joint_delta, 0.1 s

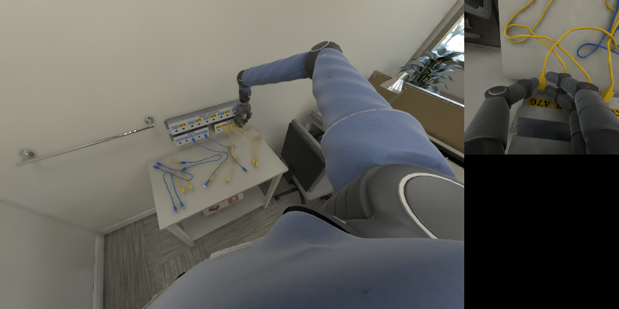R joints 91 42 -122 65 -58 10 23, 910 -527 139, 6 -2 -100, -7 100 -2, 9, tips 0 -16 176, 15 16 178, -15 16 178. Torso joints 880. Base. Head -27 51. Camera 126 -43 910, 56 -28 -78, -45 -89 0

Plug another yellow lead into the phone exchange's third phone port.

R497492499482501510468491t500512495i500489496m500491497 B500500500
